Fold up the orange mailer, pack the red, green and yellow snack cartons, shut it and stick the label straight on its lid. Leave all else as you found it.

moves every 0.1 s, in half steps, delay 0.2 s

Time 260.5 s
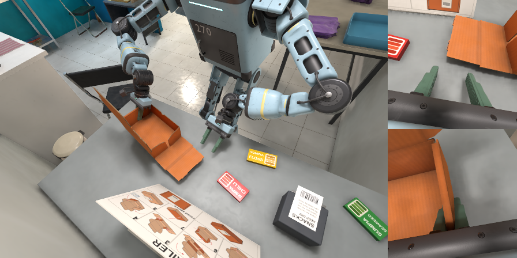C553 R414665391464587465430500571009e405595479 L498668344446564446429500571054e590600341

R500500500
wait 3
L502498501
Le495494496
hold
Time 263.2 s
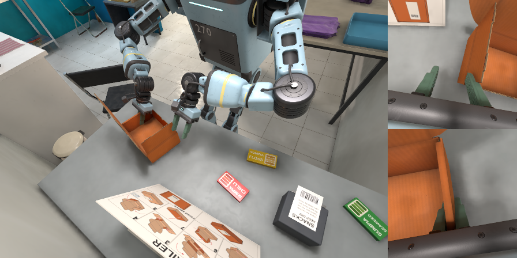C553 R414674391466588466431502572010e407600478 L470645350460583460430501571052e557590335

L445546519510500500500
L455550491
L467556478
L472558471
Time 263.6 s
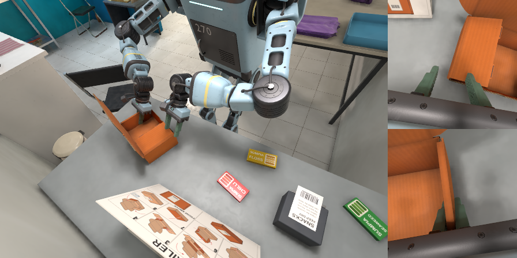C553 R412674391465588467432500573010e407599478 L459651357465586464431502572054e546593339

L477558468
L486556467e494518508
L493548471e496512505
L501536477
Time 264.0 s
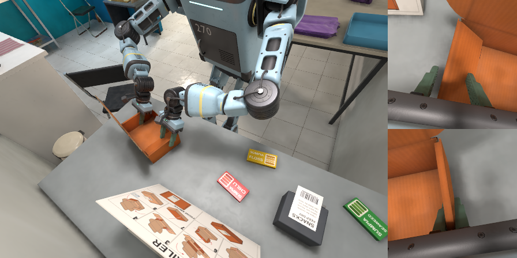C553 R413674391465588467431500572010e407599478 L453662352465587466430500572054e542599342

L503520487
L502508494
hold
hold
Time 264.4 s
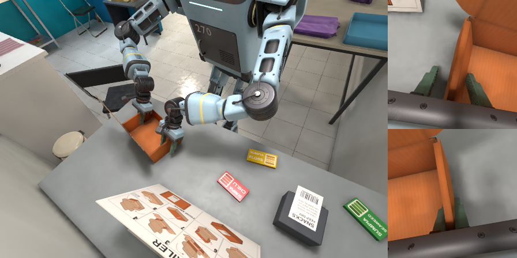C553 R413674391466587466430501572010e407599478 L452670347464587465430500572055e542601343

L498500499500504500460
L498502499500506500460
L500502497500504500465
L502506491
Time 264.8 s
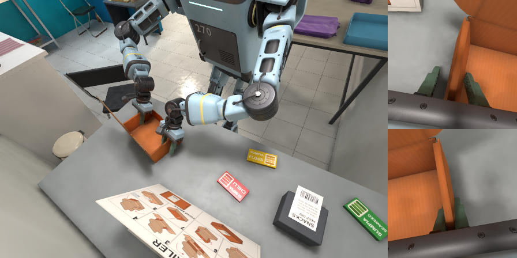C553 R413674391466587465430501571009e407599478 L452670348463587467432499573042e542601343

L505512488
L505518494495500496500
L504518495
hold
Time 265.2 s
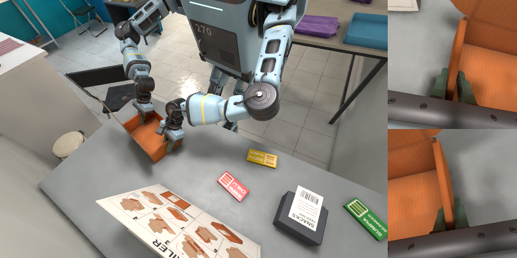C553 R414674390466588466431501572009e407599478 L452670348462587468433498574019e543601343

L504518495497500497493
L504518495497500497504
hold
hold
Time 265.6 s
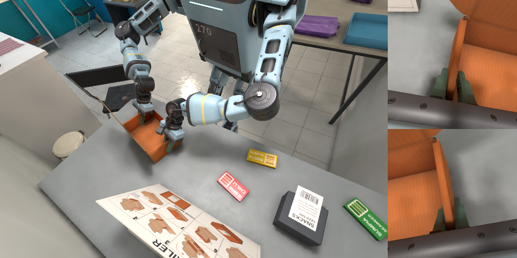C553 R414674391466588466431501572009e407600478 L452670348461586467433498574018e543601343

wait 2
R498518506496500505500 L504516495498500496490
R498524506496502505500 L504514495
R498528506498504506500 L503510497
R498534506498504506500 L500508500498500496494
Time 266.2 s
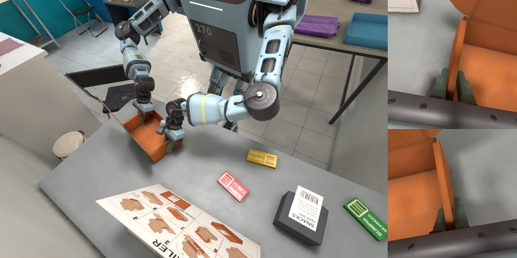C553 R414674391466588466431501572009e407600478 L452670347461586467433498574018e543601343

L499506502500500497495
L496508502500502497495
L497516503
L497526503
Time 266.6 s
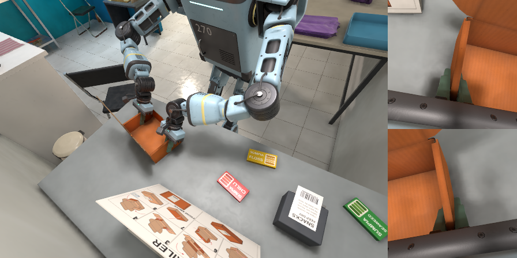C553 R414674391465588467432501573009e407600477 L452670347463586466432500574009e543601343

L497534503
L497540503
L497540503
hold
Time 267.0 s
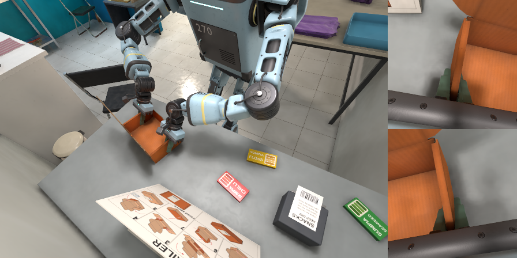C553 R414674391465588466432501573009e408600477 L452670347463586466432500574010e543601343

hold
R499536504499502504510 L497538503503500497510
R499536504499502504507 L497538503503500497507
R498534506
hold
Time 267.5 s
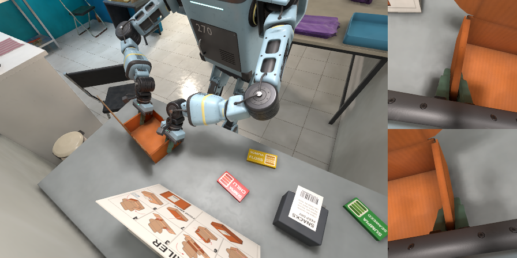C553 R414674391465588467432501573009e408600477 L452671347463586465432500574011e543603344

hold
hold
R496518505496502507518e502504501 L494508495496500502518
R496502505 L495492496
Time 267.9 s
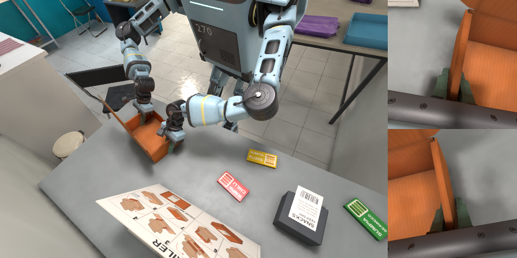C553 R414674391466588468432501573016e408600477 L453673348464588468433500574016e542602344

R501474506497502503500 L498464499500500500500e500476490
R503444505501500498500 L503436505505500494500
R508416506506500492500 L508416509509500489500
R512416510512500489500e486448501 L513420513511500486500
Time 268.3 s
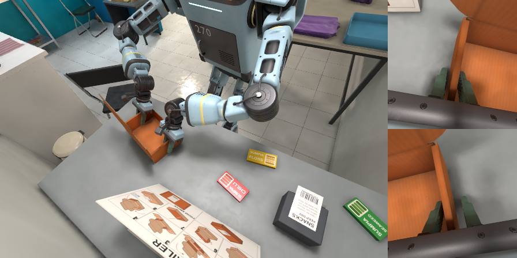C553 R414670391466588468433500574034e406599477 L452667347465588468433500574029e543601342

R511422509513500487500e488450498 L512428510513500487500
R509436508510500488500e491462498 L511442509512500489500
R506468505506500492500 L505470507
R503490503
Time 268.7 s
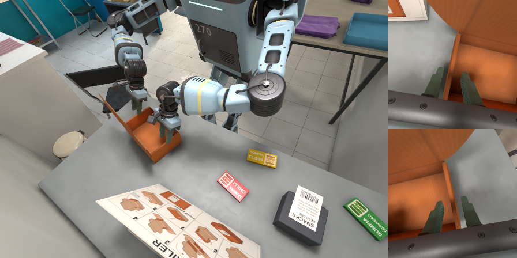C553 R416652393473593475433500574034e403588478 L455650349473593476433500574034e543590339

hold
L500504500
hold
R500504500
L502506501
R500506500
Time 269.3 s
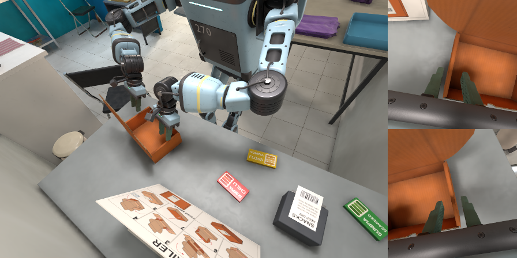C553 R416649394474594477433500574034e403585478 L455647350474594477433500574034e542588339

L500506500
L500504500
hold
hold
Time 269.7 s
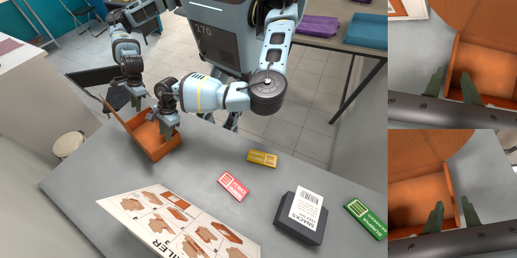C553 R416649394475594477433500574034e403586478 L455648350474594477433500574034e542588339

B500498500
B502491502
R499502502 B504483503
B505476504
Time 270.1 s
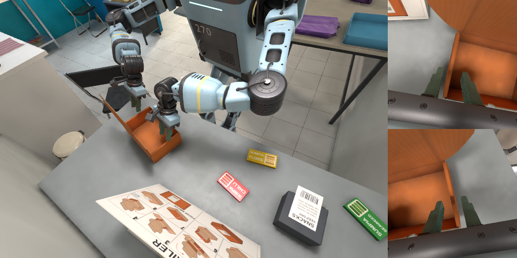C553 R416649394474594477433500574034e402586478 L455648350474594477433500574034e542589339

B506472504
B506473505
B504478504
B502487503
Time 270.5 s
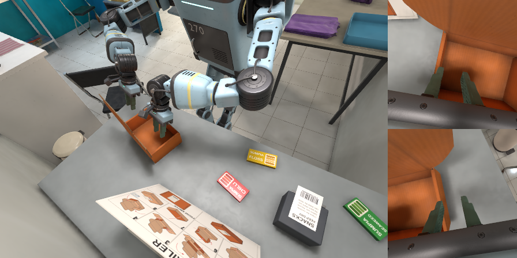C553 R408649398475594476432500573034e394586482 L447648355475594477432500573034e536589344

hold
hold
hold
hold
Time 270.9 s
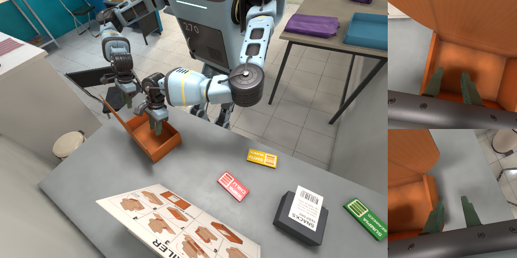C553 R404649400475594476431500572034e389586484 L444648358475594476431500573034e531589348

hold
hold
hold
L523500483501510498540
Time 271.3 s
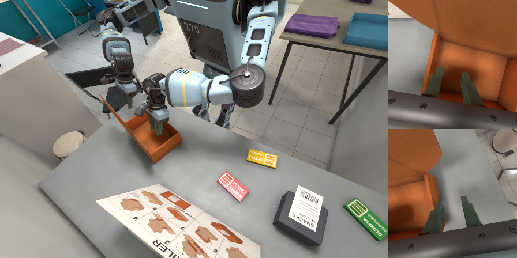C553 R404649400475594476431500573034e389586484 L444648357475594477431500573034e532589348

R500500500 L546500468500522497540
L563500454500530494540
L573502449500536494528
L574502448501536496500
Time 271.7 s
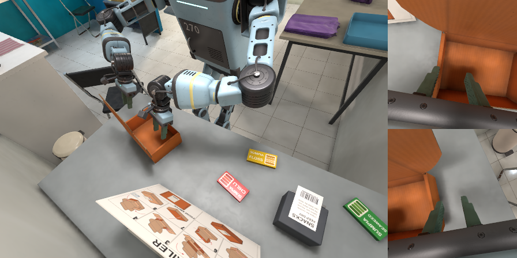C553 R404649400475594476431500573034e389586484 L451648353474594479440501580057e538588346

L573504449502536494500e579480491
L570506449501538493500e572480496
L567510450500538494500e565486501
L566514454500536494500e558490503
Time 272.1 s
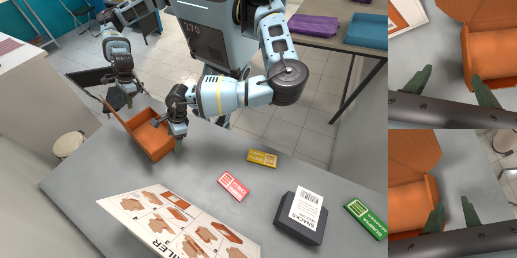C553 R405649400475594476431500572034e389586484 L466648342473595487464503593078e555585343

L566516454500536494500
L562516456500538494500
L559518456501538493500
L558518457501538493500
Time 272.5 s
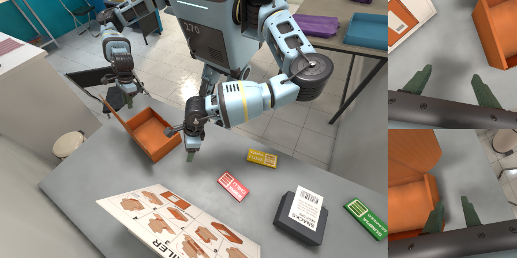C553 R405649400475594476431500572034e389586484 L480651331474596493490504599078e569582344

L558518457500538494500
L558518457500536494500
L556518459500536494500
L555516460500536494500
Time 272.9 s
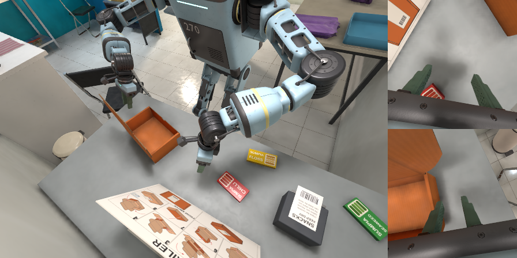C553 R405649400475594476431500572034e389586484 L493655322477597500519504598078e576582345

L555514460500538494500
L557510462500538494500e507494501
L554508465498538493500
L551504465498538493500
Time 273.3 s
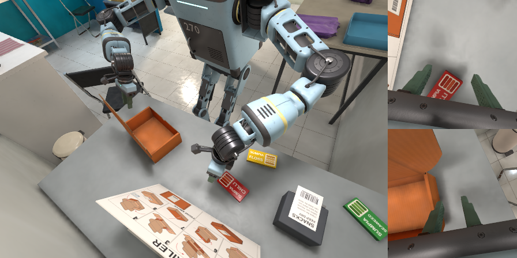C553 R405649400475594476431500573034e389586484 L505658313482598506544503590078e579582346

L549502468500536494500
L545498470500532494500
L536498476500526494500
L519500487500516497500
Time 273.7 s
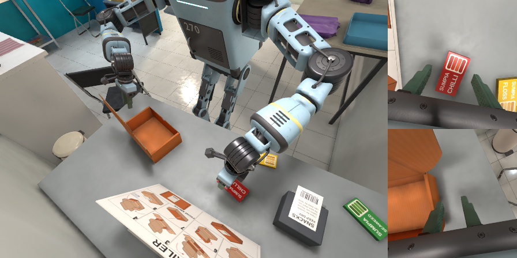C553 R405649400475594476431500572034e389586484 L516659306488599509567501574078e581581346

hold
L500500500
L500500500
hold
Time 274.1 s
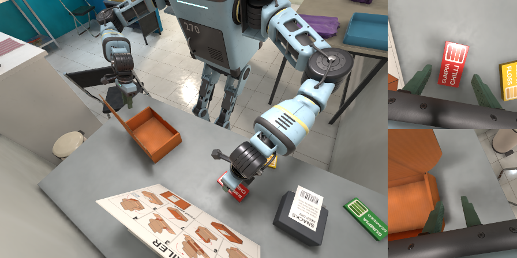C553 R405649400475594476431500572034e389586484 L520659304491599510574500567078e581582346

hold
L500498500
L498498499
L498498499
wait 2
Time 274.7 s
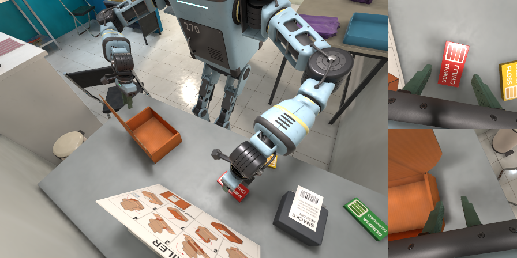C553 R405649400475594476431500573034e389586484 L520659303491599509574500567078e581581346

L502526501
L502552501
L502562501
L500552500
L502542501
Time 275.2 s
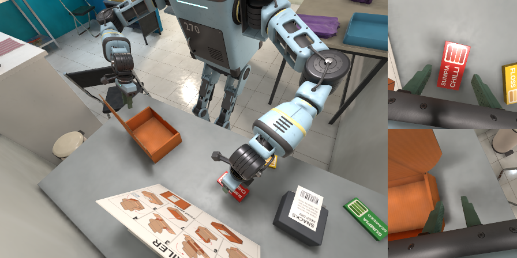C553 R405649400475594476431500573034e389586484 L520664304491599510574500568078e579584346

L502530501e489506498
L500516500
hold
hold
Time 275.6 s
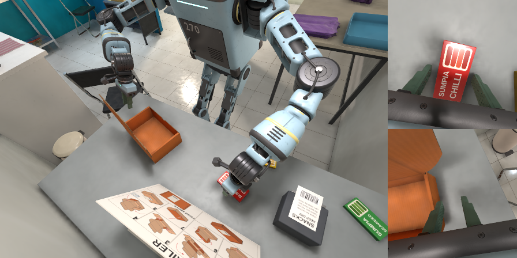C553 R405649400475594476431500573034e389586484 L520673304491599510574500568078e576587346

hold
L500500500500502500478
hold
L500500500500500500500
hold
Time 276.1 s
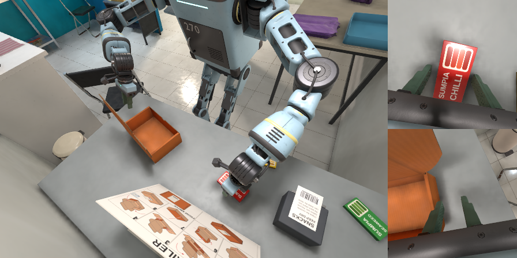C553 R405649400475594476431500573034e389586484 L520674304491599509574500567074e576587346

hold
hold
L500492500
L500478500
L495454503500496500500
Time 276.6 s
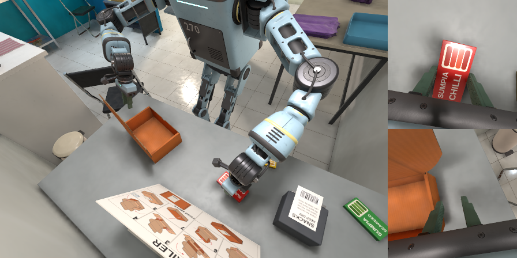C553 R405649400475594476431500573034e389586484 L520674304491599510574500567057e576587346

L485426511500492500500
L469426524500484500500
L446454541500472500500
L433486553500464500500
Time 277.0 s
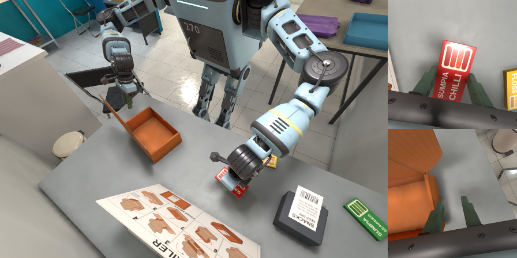C553 R405649400475594476431500572034e389586484 L518662305490599509571501570057e579583346

L426494555500462500500
L429494555500462500500e471498491
L429490558500462500500e465496491
L429488558500462500500e462500491
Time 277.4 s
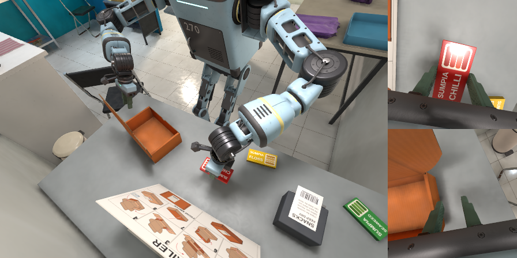C553 R405649400475594476431500573034e389586484 L503658316489599506551500586057e577582346

L426484558500462500500e458500493
L431486559500462500500
L429480558500462500500
L429482558500462500500
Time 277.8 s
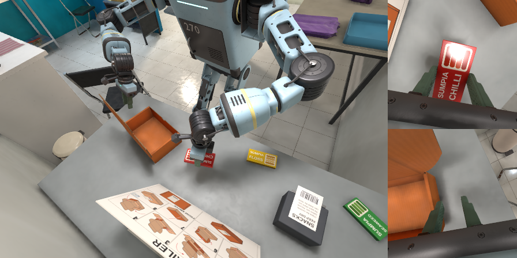C553 R405649400475594476431500573034e389586484 L488655329488599503525500597057e569582344

L428480556500462500500
L430480556500462500500e436498498
L431484559500462500500e432496502
L428486559499462502500
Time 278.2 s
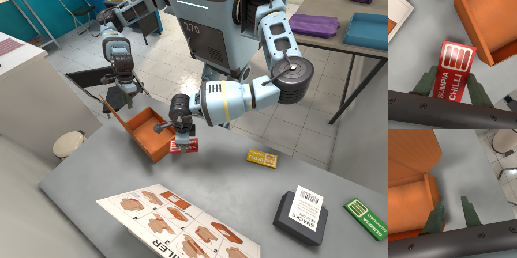C553 R405649400475594476431500573034e389586484 L473651341487599499497500600057e557583343

L426484558499462502500
L429492558500462500500
L429492558502462501500
L430494556502462501500e419502523
